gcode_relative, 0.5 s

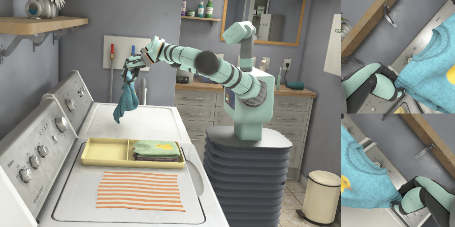R 588 -120 236, 21 1 -98, 98 5 21, 0, tips 13 33 104, 17 46 105, 3 45 104. L 588 115 236, 21 -1 -98, -98 5 -21, 0, tips 12 -34 103, 17 -47 105, 3 -43 103. Base. Camera 573 1702 529, -11 -96 -26, -99 9 8

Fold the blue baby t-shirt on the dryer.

T1 G91 G1 X-15.0 Y0.5 Z-37.6
T2 G91 G1 X-14.4 Y-0.1 Z-37.5
